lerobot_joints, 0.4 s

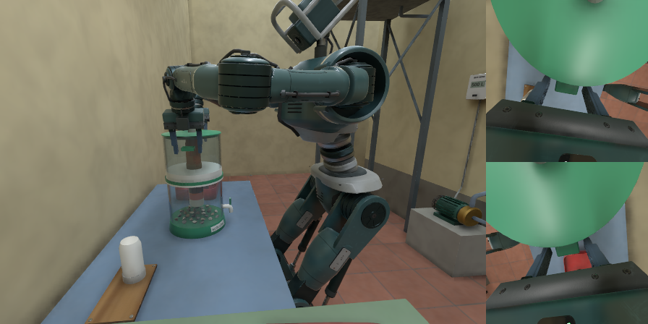R joints 79 51 -69 105 95 -91 -35, 452 -185 314, 0 26 -97, 100 -4 -1, 62. L joints 88 30 -81 96 96 -85 -26, 462 49 314, -2 -25 -97, -100 4 1, 62. Torso joints 366. Base. Camera 384 774 441, -12 -96 -23, -99 13 -2
{"right_j1.pos": 78.6, "right_j2.pos": 51.1, "right_j3.pos": -69.1, "right_j4.pos": 105.0, "right_j5.pos": 95.2, "right_j6.pos": -91.2, "right_j7.pos": -34.6, "right_grip.pos": 56, "left_j1.pos": 88.0, "left_j2.pos": 29.9, "left_j3.pos": -81.3, "left_j4.pos": 96.4, "left_j5.pos": 96.0, "left_j6.pos": -84.7, "left_j7.pos": -25.8, "left_grip.pos": 56, "t1.pos": 366.4, "forward.pos": 0.0, "left.pos": 0.0, "turn_left.pos": 0.0}

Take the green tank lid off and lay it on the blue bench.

{"right_j1.pos": 81.6, "right_j2.pos": 51.7, "right_j3.pos": -67.2, "right_j4.pos": 104.1, "right_j5.pos": 97.8, "right_j6.pos": -95.0, "right_j7.pos": -33.9, "right_grip.pos": 69, "left_j1.pos": 91.6, "left_j2.pos": 29.8, "left_j3.pos": -79.8, "left_j4.pos": 95.8, "left_j5.pos": 98.1, "left_j6.pos": -89.4, "left_j7.pos": -25.5, "left_grip.pos": 56, "t1.pos": 366.6, "forward.pos": 0.1, "left.pos": 0.0, "turn_left.pos": 0.0}
